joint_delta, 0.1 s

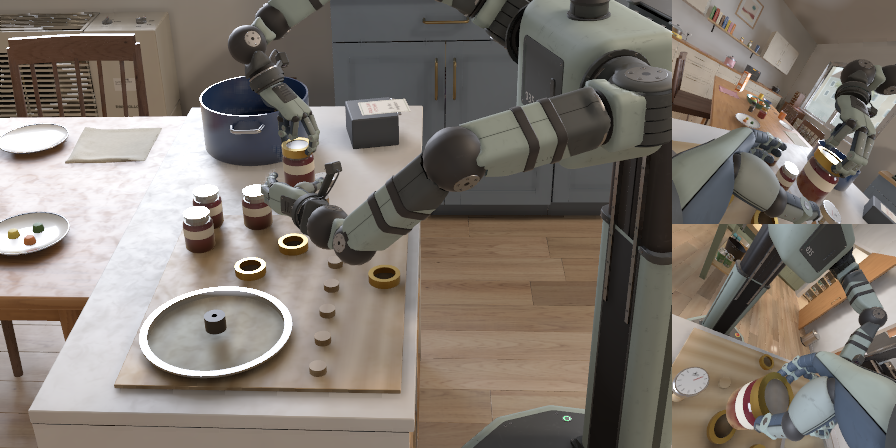R joints 126 23 4 74 -33 -75 -106, 498 -241 1020, 0 0 -100, -55 84 1, 50, tips 13 7 105, 21 69 105, 6 70 105, -8 36 46. L joints 89 4 32 64 -53 -10 15, 526 -141 997, -46 -88 -14, -89 46 0, 71, tips 12 2 104, 17 -81 105, 4 -81 105, -11 -81 102. Torso joints 773. Base. Camera 847 1395 1792, -21 -84 -49, -96 27 -5

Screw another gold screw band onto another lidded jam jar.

R438436505395416345382485t504539489i498480496m499479494r500500500 L457425529406538489521501t500500500i500499500m500500500r500500500 B500500500
